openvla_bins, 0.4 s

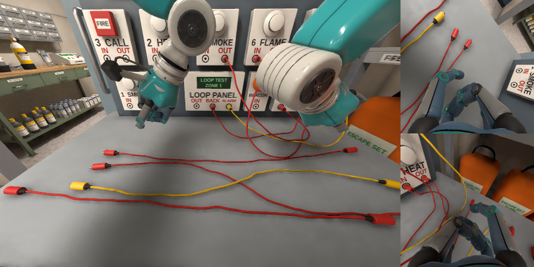R 297 -38 294, 82 17 55, 12 88 -46, 0, tips 0 24 79, 16 0 123, 0 -5 97, -17 0 123. L -132 -32 323, -56 62 55, -82 -53 -23, 0, tips 0 -24 80, 17 0 123, 0 5 96, -17 0 123. Base. Head 0 32. Camera 243, 0 -85 -53

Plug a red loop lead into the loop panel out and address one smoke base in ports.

147 142 140 171 155 193 0 128 128 129 128 128 128 128 128 128 128 128 128 90 159 139 119 99 123 0 128 128 128 128 128 128 128 128 128 128 128 128 128 128 128 128 128
